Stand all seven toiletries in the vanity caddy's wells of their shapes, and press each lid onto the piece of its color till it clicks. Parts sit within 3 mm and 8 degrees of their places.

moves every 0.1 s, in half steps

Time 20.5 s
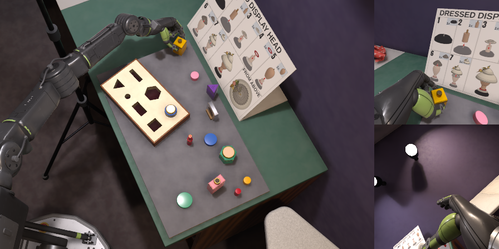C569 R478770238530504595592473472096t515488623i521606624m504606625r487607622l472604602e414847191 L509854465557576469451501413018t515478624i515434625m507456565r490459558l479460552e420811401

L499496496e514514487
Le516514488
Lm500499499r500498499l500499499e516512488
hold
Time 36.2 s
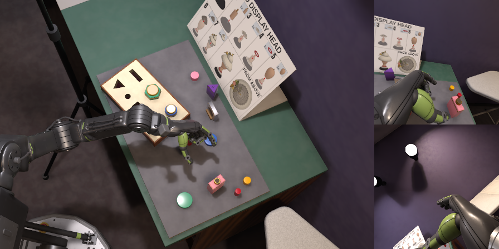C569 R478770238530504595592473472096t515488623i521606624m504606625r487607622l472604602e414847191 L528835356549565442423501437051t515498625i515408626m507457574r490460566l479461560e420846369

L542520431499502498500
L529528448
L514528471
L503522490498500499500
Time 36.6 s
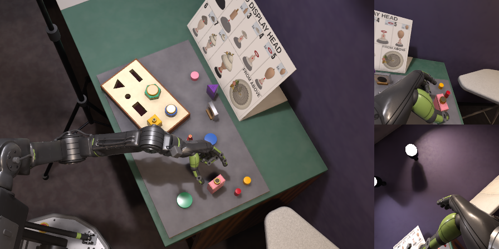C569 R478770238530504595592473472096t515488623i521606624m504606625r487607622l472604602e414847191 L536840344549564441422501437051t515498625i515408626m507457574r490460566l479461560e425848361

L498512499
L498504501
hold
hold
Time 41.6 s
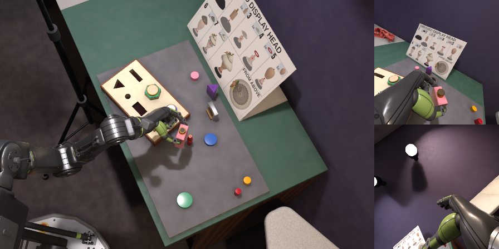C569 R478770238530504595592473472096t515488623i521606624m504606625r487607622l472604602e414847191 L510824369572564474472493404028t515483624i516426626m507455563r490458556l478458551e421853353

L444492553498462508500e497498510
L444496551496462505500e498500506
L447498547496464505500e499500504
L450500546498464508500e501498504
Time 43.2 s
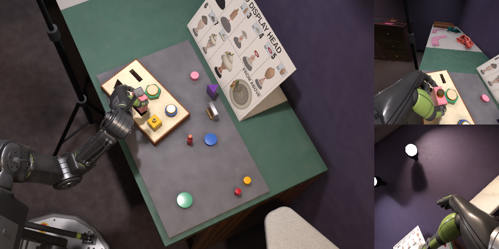C569 R478770238530504595592473472096t515488623i521606624m504606625r487607622l472604602e414847191 L477838404552576538569489428028t515483624i516426626m507455563r490458556l478458551e421855344

L496506499
L498500499
hold
hold
hold
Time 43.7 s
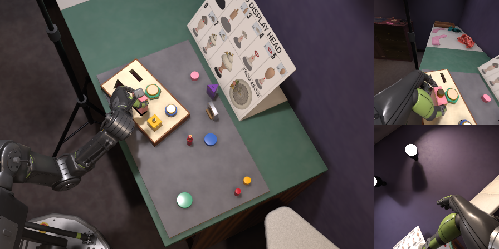C569 R478770238530504595592473472096t515488623i521606624m504606625r487607622l472604602e414847191 L477840404552576539569489429028t515483624i516426626m507455563r490458556l478458551e420855343

L498504499499500502500
L498510499497500503500
L498510499497500503500
L498506499
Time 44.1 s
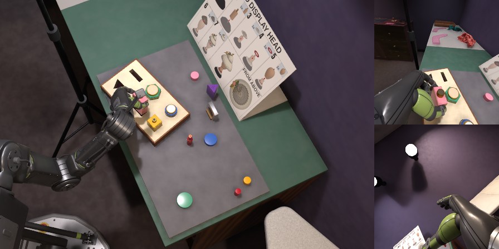C569 R478770238530504595592473472096t515488623i521606624m504606625r487607622l472604602e414847191 L477842404551578538569489429028t515483624i516426626m507455563r490458556l478458551e420855343

L497504503
L498500508502500499500
L494500498512500495500
L492504485523500492500
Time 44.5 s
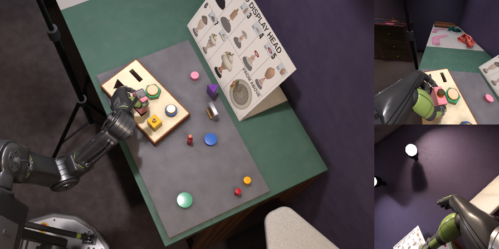C569 R478770238530504595592473472096t515488623i521606624m504606625r487607622l472604602e414847191 L477843405551576540569491429028t516484625i516426626m507455563r490458556l478458551e417856342

L489508478529500492500e439518481
L491510479527500491500e440514485
L493516488516500494500
L497518497
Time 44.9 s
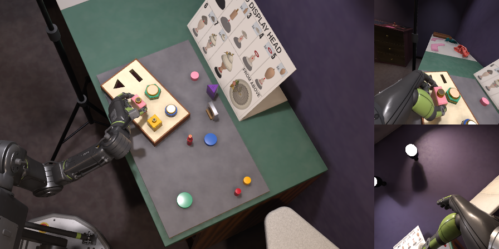C569 R478770238530504595592473472096t515488623i521606624m504606625r487607622l472604602e414847191 L475846402555564553569500428028t516484625i516426626m507455563r490458556l478458551e406859338

L498518499
L498514499
L498506499
hold
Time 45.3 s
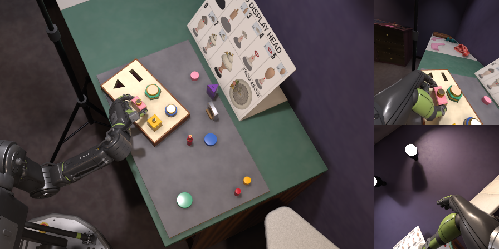C569 R478770238530504595592473472096t515488623i521606624m504606625r487607622l472604602e414847191 L476849402555564553569500428028t516484625i516426626m507455563r490458556l478458551e404859337

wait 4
Lt501491499i500509499
Lt499500500i500501500
L498496499t500502500i500498500
L498492499500502500500t500504500i501496500
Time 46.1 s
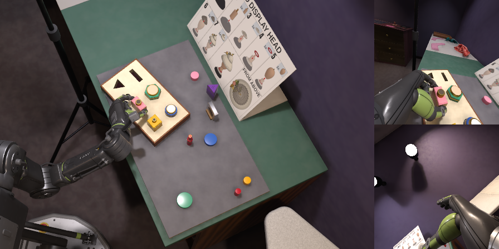C569 R478770238530504595592473472096t515488623i521606624m504606625r487607622l472604602e414847191 L476849401555564553569500428031t516485625i515424626m507455563r490458556l478458551e404859337

L499480502500504500500t500507500i500491500m500501503r500501502l500501501
L502468501500506500500t500506500m500500506r500503503l500502505
L510462494499516504500t499502500i499496500m500500506r500501506l500501504
L520462489500528506500m500500506r500501504l501502504
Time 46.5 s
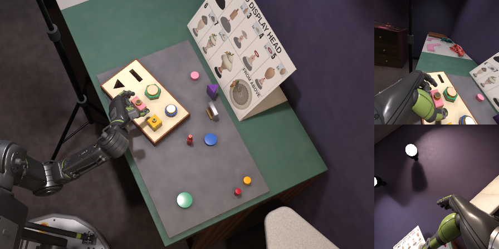C569 R478770238530504595592473472096t515488623i521606624m504606625r487607622l472604602e414847191 L477842400559566547562501421040t515491625i515416626m507456569r490460561l478460555e406859339

L527470485500534506500m500500505r500500503l501501504e502496530
L532476482498534508500m500501504r500500502l501501504e503496532
L536480481498536508500m500500503r500500502e505492541
L539482480498536508500r500500502e506492539
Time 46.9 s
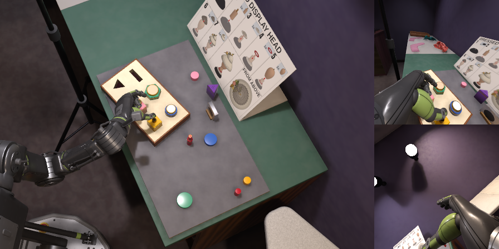C569 R478770238530504595592473472096t515488623i521606624m504606625r487607622l472604602e414847191 L486838396565570530538504408039t515490625i515417626m507456574r490460564l479461559e407858346

L539488478500534508500r500500502l500500501e508492529
L539488478500534506500r500500502e510492524
L539490478498536506500e512492524
L539492478498536506500
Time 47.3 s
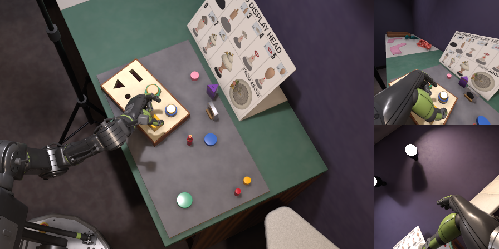C569 R478770238530504595592473472096t515488623i521606624m504606625r487607622l472604602e414847191 L495836390567574512513505401039t515490625i515417626m507456574r490460566l479461559e410856352

L541494478498534508500
L541496478498534508500
L539500478498536506500
L539502480500536506500
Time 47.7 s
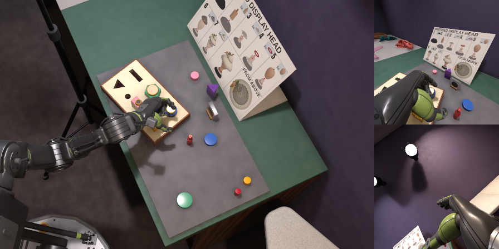C569 R478770238530504595592473472096t515488623i521606624m504606625r487607622l472604602e414847191 L504836385563578494486505401039t515490625i515417626m507456574r490460566l479461559e413854357

L539506480500534508500
L539510478498534508500e513486527
L537516479498534506500
L530522483498532506500
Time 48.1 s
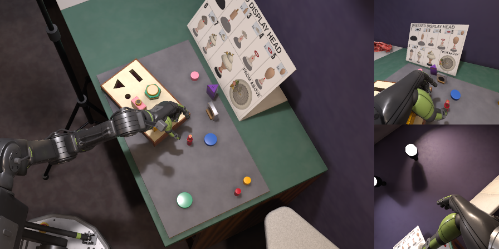C569 R478770238530504595592473472096t515488623i521606624m504606625r487607622l472604602e414847191 L513839380555581479460503408039t515490625i515417626m507456574r490460566l479461559e416851362

L519524491498526506500
L509522496499520504500
L502520499499514502500
L499516498
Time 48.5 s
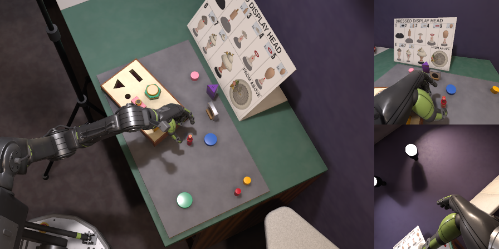C569 R478770238530504595592473472096t515488623i521606624m504606625r487607622l472604602e414847191 L515845379549583471448501414039t515490625i515417626m507456574r490460566l479461559e415850365

L499510498
hold
hold
hold
L498500499t500496500i500503500
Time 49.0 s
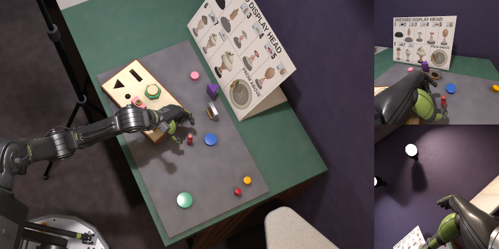C569 R478770238530504595592473472096t515488623i521606624m504606625r487607622l472604602e414847191 L515846378549583471448501414039t515490625i515417626m507456574r490460566l479461559e414850364

L498502499
L499502498t500496500
L499502498t500497500i500505500
L501502498t500496500
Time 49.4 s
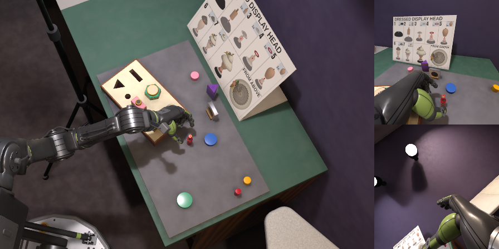C569 R478770238530504595592473472096t515488623i521606624m504606625r487607622l472604602e414847191 L515847378549583471448501414032t515485625i515421626m507456574r490460566l479461559e414851364

L501504498i500506500
L503514497t500496500i500507500
L504524495t500496500i500508500
L506528493t500496500i500508500
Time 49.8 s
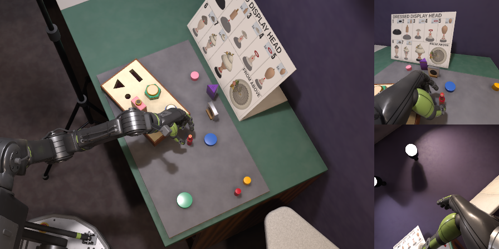C569 R478770238530504595592473472096t515488623i521606624m504606625r487607622l472604602e414847191 L516851378549583471448501414023t515481625i515430626m507456574r490460566l479461559e413851363

L508532492t500495500i500508500
L506528493t500495500i500508500
L504522495t500495500i501508500
L501512496t500495500i501508500
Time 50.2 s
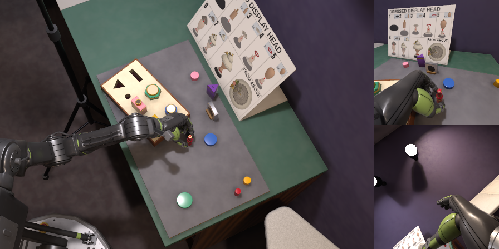C569 R478770238530504595592473472096t515488623i521606624m504606625r487607622l472604602e414847191 L518857376549583471448501414013t515475625i516439626m507456574r490460566l479461559e412853360

L501504498t500494500i501508500
L498500499t500494499i501508499
L498498499t500498500i501505499
Lt500492498i501510496m500500499r500500499l500499499
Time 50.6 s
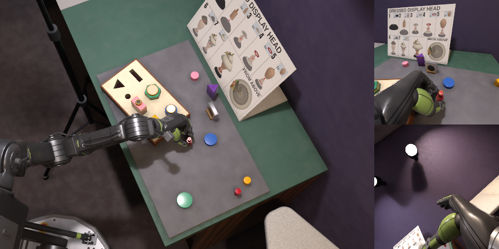C569 R478770238530504595592473472096t515488623i521606624m504606625r487607622l472604602e414847191 L518858376549582471449501414009t515473625i516444627m507456574r490460566l479461559e412853360

Lt501485496i502516494m500500497r500500497l501500498
Lt502480494i503519492l501500497
Lm500500497r500500497l501500497
L498494499t502481494i504520492m500500497r500500497
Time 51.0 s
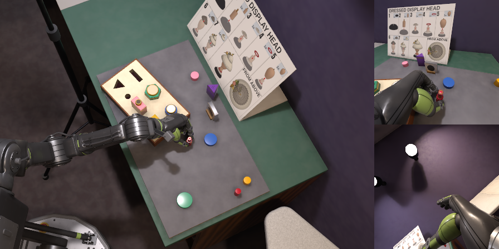C569 R478770238530504595592473472096t515488623i521606624m504606625r487607622l472604602e414847191 L518858376549583471448501414007t515472624i516444626m507456571r490460562l479461556e412853360

L498478501m500500497r500500497l501500498
L495458505499500502500m500500497r500500497l500500498
L482438514497500503500e517484530
L466422524496500505500m500500497r500499497l500500498e513478541
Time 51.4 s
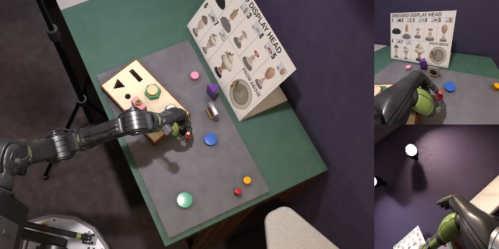C569 R478770238530504595592473472096t515488623i521606624m504606625r487607622l472604602e414847191 L516848378547583470449499414007t515471624i516444626m507456567r491460559l479461554e415851363

L452422536496500507500
L442430544493500509500
L434442550493500509500m500500497r499499499l500499499
L431450553496500507500
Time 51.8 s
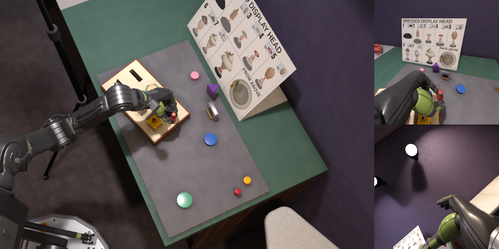C569 R478770238530504595592473472096t515488623i521606624m504606625r487607622l472604602e414847191 L502834389542584467449492414007t515471624i516444626m507456564r490459557l479460552e415846372

L426458556496500507500
L424468557493500509500t501482495m500499499r500499499l500499499
L421480559493500509500
L419488560496500507500e439480539
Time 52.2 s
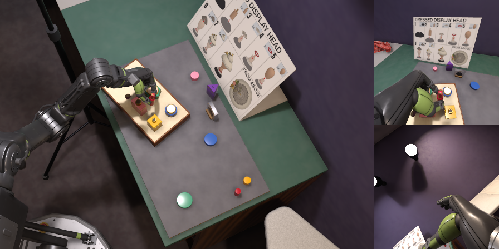C569 R478770238530504595592473472096t515488623i521606624m504606625r487607622l472604602e414847191 L486829401538585464450486415007t515472624i516445626m507455563r490458556l478459551e409843379

L419504558496500507500e415474545
L424518556495500509500e425486523
L435540548496500507500e447504496
L450558536496500507500
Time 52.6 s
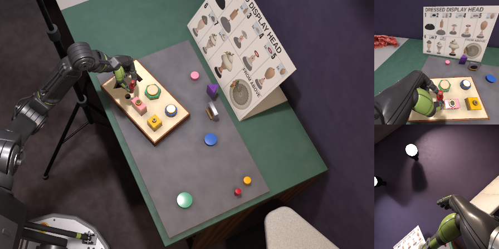C569 R478770238530504595592473472096t515488623i521606624m504606625r487607622l472604602e414847191 L470835413533586460450480416007t515472625i516445626m507455563r490458556l478459551e394840384

L469560520496500507500
L485552508
L494538500499498502500
L499524498
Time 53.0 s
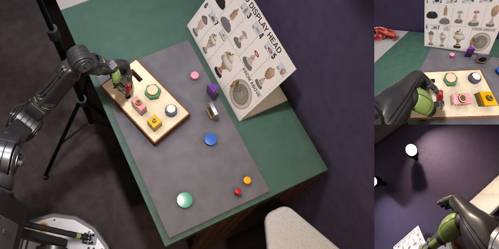C569 R478770238530504595592473472096t515488623i521606624m504606625r487607622l472604602e414847191 L468846415531586459451477416007t515472625i516445626m507455563r490458556l478459551e389844379

L501512498
hold
hold
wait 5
L499504496501500502500
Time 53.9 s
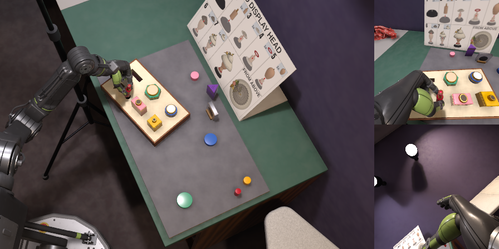C569 R478770238530504595592473472096t515488623i521606624m504606625r487607622l472604602e414847191 L468847415531586459451477416007t515472625i516445626m507455563r490458556l478459551e388844378

L499512498
L499512498501500502500
L499508498
L504502499
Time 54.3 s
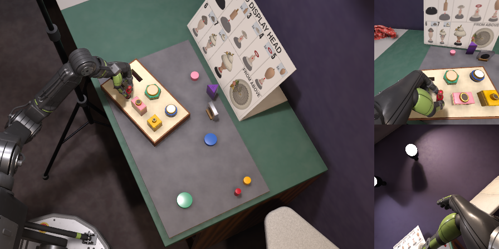C569 R478770238530504595592473472096t515488623i521606624m504606625r487607622l472604602e414847191 L468850415529587460452477415007t515472625i516445626m507455563r490458556l478459551e388845378

L508500500501500498500
L501500498504500487500
L491502495505500476500
L485504494506500473500
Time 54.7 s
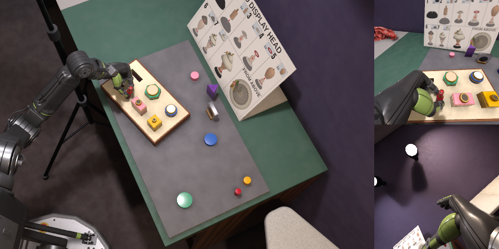C569 R478770238530504595592473472096t515488623i521606624m504606625r487607622l472604602e414847191 L468850415537584461450483415007t515472625i516445626m507455563r490458556l478459551e386847373

L483506495508500473500
L488514497505500483500
L497518497
L499518498
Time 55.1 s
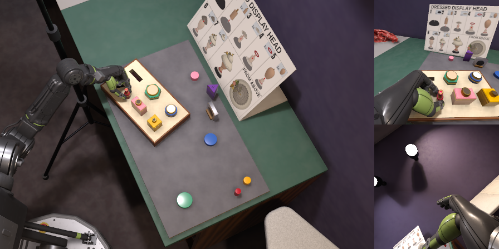C569 R478770238530504595592473472096t515488623i521606624m504606625r487607622l472604602e414847191 L466853415548580464448492415007t515472625i516445626m507455563r490458556l478459551e382851365

L499514498
L499508498
hold
hold
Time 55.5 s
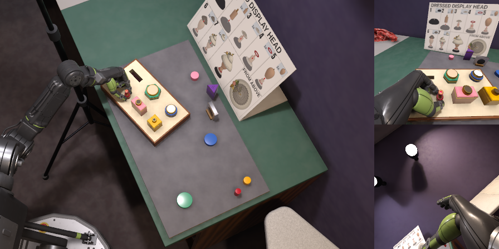C569 R478770238530504595592473472096t515488623i521606624m504606625r487607622l472604602e414847191 L466855414548580464448493415007t515472625i516445626m507455563r490458556l478459551e382852364

L500500500
Lt501486496i502514495r500499500l500499500
Lt501495499i501505499
L500498500t500501500i500499500r500501500l500501500
Lt500503500i500497500r500501500l500501500
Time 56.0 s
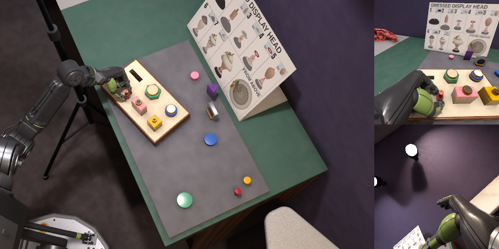C569 R478770238530504595592473472096t515488623i521606624m504606625r487607622l472604602e414847191 L466855415548580464448493415009t515473625i516444627m507455563r490458556l478458551e382852364

L501494498t500505500i499495500
L501478498t500515499i499478498m500502503r500500503l500500502
L502458499501498498500t500525499i499467498m500501503r500501504l501501505
L512436495502486499500t500526500i499467499m500501508r500501508l501500504
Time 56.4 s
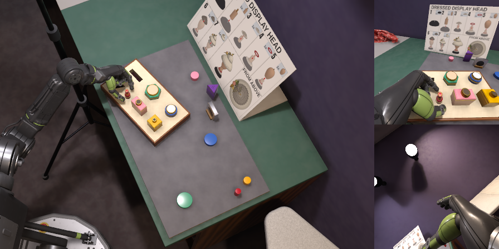C569 R478770238530504595592473472096t515488623i521606624m504606625r487607622l472604602e414847191 L467851415548580464449493415032t515487624i515425625m507456565r490459559l478460553e383851366

L527424491502474499500t500515500i500480500m499499507l501500502
L552432484502468499500t500504500i500493500m499500506l500500502
L572446479503466497500m500500504r500500502
L585464478503466497500
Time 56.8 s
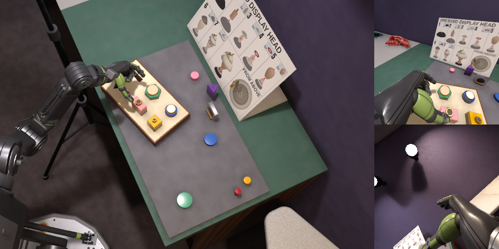C569 R478770238530504595592473472096t515488623i521606624m504606625r487607622l472604602e414847191 L475838413555580475466494406056t515502625i515405625m506456572r490460565l478460556e394850370

L589478477503466497500r500500501l500500502
L592488476503466497500
L592494476503464497500
L592500474503464497500e587488479
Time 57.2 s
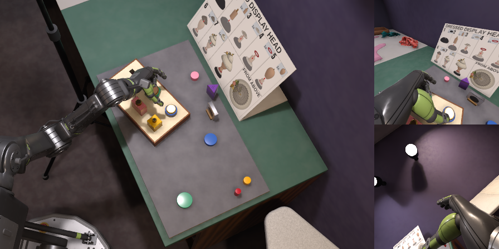C569 R478770238530504595592473472096t515488623i521606624m504606625r487607622l472604602e414847191 L495834409561579492492497400055t515501625i515406625m507456574r490460566l478460559e413849368

L591506474503466497500l501501501
L590512475505466497500
L588518475505466497500
L584526476505466497500
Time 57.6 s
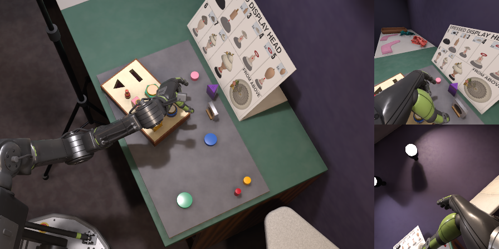C569 R478770238530504595592473472096t515488623i521606624m504606625r487607622l472604602e414847191 L518837404562577513522499402055t515501625i515406625m507456574r490460566l479461560e432845360

L577532478503468497500e570470459
L559536483503472497500
L536536489502478499500
L517530492501488498500
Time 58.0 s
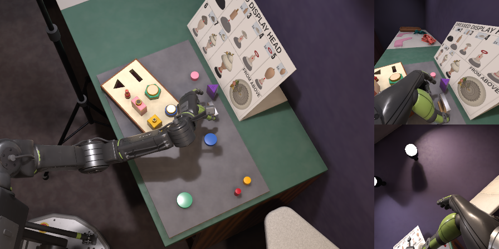C569 R478770238530504595592473472096t515488623i521606624m504606625r487607622l472604602e414847191 L532845401559576528543500410055t515501625i515406625m507456574r490460566l479461560e444840352

L503520497
L496510501
L496504501
hold
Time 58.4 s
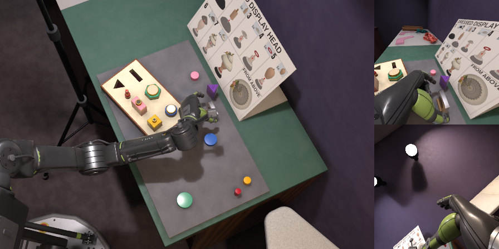C569 R478770238530504595592473472096t515488623i521606624m504606625r487607622l472604602e414847191 L533848401559576529544500410055t515501625i515406625m507456574r490460566l479461560e444840351

hold
hold
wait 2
L498496501
hold
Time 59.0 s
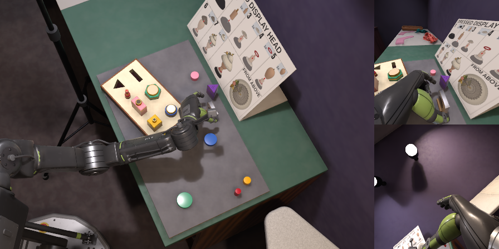C569 R478770238530504595592473472096t515488623i521606624m504606625r487607622l472604602e414847191 L533848401559576528544500410055t515501625i515406625m507456574r490460566l479461560e444840351

hold
hold
L501506502t500496500i500506500
L507516504
L511520505t500496500i500506500
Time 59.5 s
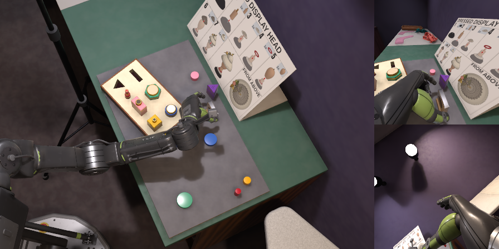C569 R478770238530504595592473472096t515488623i521606624m504606625r487607622l472604602e414847191 L533850402559576528544500410050t515498625i515410625m507456574r490460566l479461560e444840351

L513518506500502500500t500496500i500506500
L511516505t500496500i500506500
L507514504i500506500
L501508502t500496500i500505500
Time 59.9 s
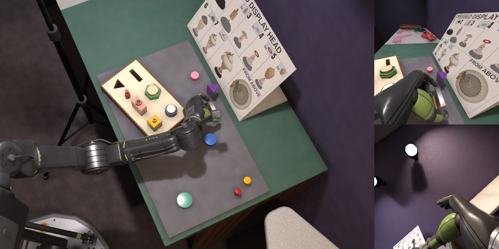C569 R478770238530504595592473472096t515488623i521606624m504606625r487607622l472604602e414847191 L536855403559576528543500410043t515494625i515417625m507456574r490460566l479461560e446839351

L500502500i500505500
Lt500497500i500505500
Lt500497500i500505500
Lt500497500i500505500
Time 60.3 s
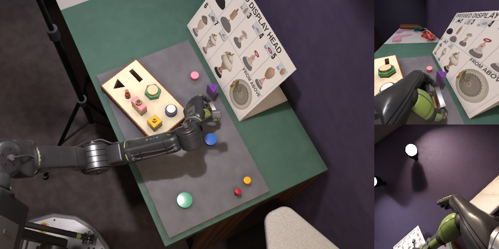C569 R478770238530504595592473472096t515488623i521606624m504606625r487607622l472604602e414847191 L537855403559576528543500410036t515491625i515423625m507456574r490460566l479461560e446839351

Lt500496500i500501500
Lt500495500i500505500
Lt500488499i501512498m500500497r500500497l500500498
Lt501483498i502518496
Lm500500497l501500497
L496494499t501481497i502518496m500500497r500500497l501499497
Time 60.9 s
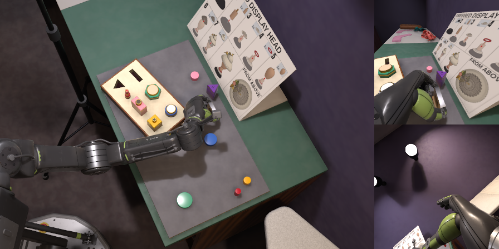C569 R478770238530504595592473472096t515488623i521606624m504606625r487607622l472604602e414847191 L537855403559576528543500410034t515489624i515426625m507456571r490460563l479461557e446839351

L496478499m500500497
L493460502m500500497r500500497l500500498
L478442512499504498500t501481498m500500497r500500497l500500498
L456432523497508497500
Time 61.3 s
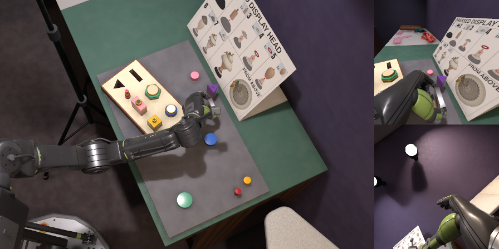C569 R478770238530504595592473472096t515488623i521606624m504606625r487607622l472604602e414847191 L535848404560576527542499409033t515489624i515426625m507456567r491460560l479460554e445839352

L434438533495508496500m500500497r500499497l500499498e463516537
L420448540494506498500e455518541
L416462541496504501500e455516535
L415470543496500501500m500499498r499499499l500499499e458512532
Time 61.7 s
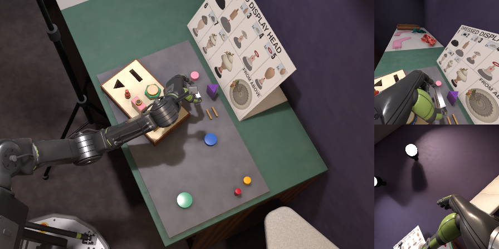C569 R478770238530504595592473472096t515488623i521606624m504606625r487607622l472604602e414847191 L519837412562576521537495407033t515489624i515426625m507456564r491459557l479459552e436843360

L413476542493496502500e460508530
L411480542493492504500
L411484543494488507500r500499499l500499499
L411490543493484509500
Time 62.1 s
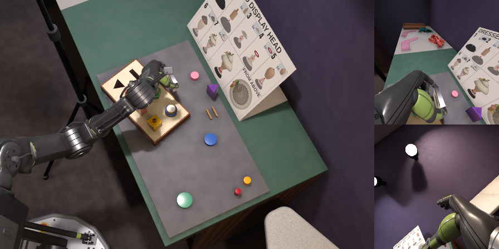C569 R478770238530504595592473472096t515488623i521606624m504606625r487607622l472604602e414847191 L499833421559578520542492410034t515489624i515426625m507455563r490458557l478458552e428845366

L413494542493480510500
L414502540492476512500e477498523
L417514537492474512500e476498520
L426522535490474512500e480502513
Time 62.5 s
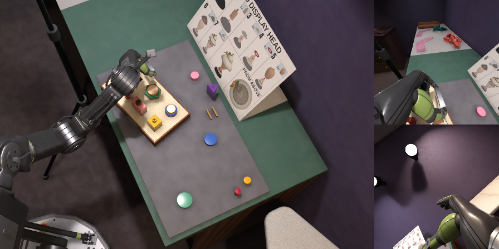C569 R478770238530504595592473472096t515488623i521606624m504606625r487607622l472604602e414847191 L480834431548584524557491419034t515489624i515426625m507455563r490458556l478458551e422845370

L445532524493476510500e486504504
L467536514495482509500
L484530504496490505500
L494520500499496502500
